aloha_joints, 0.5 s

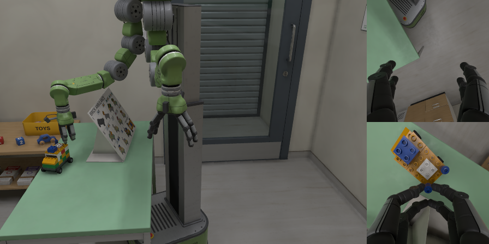R joints -19 -5 39 55 145 109 -114, 469 -61 841, -1 0 -100, 14 -99 0, 9, tips 19 -12 146, 18 14 146, -18 5 144, -18 -5 144. L joints 75 -27 83 62 73 -163 -50, 179 555 1066, 0 0 -100, -65 76 0, 126, tips 18 74 147, 18 -74 147, -18 -74 147, -18 74 147. Torso joints 834. Base. Camera 533 1385 1507, -39 -83 -40, -90 43 0
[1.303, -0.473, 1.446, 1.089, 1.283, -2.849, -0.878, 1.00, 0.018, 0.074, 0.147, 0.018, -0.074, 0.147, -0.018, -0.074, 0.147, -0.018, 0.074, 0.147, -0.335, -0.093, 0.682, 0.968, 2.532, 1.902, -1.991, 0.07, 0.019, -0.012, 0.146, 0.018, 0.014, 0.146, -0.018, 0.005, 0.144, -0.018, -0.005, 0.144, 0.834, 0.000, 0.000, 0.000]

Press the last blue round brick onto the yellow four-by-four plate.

[1.302, -0.473, 1.446, 1.088, 1.282, -2.849, -0.877, 1.00, 0.018, 0.074, 0.147, 0.018, -0.074, 0.147, -0.018, -0.074, 0.147, -0.018, 0.074, 0.147, -0.335, -0.081, 0.662, 0.958, 2.545, 1.875, -1.978, 0.00, 0.019, 0.003, 0.139, 0.018, -0.009, 0.136, -0.018, -0.009, 0.137, -0.018, 0.009, 0.137, 0.834, 0.000, 0.000, 0.000]
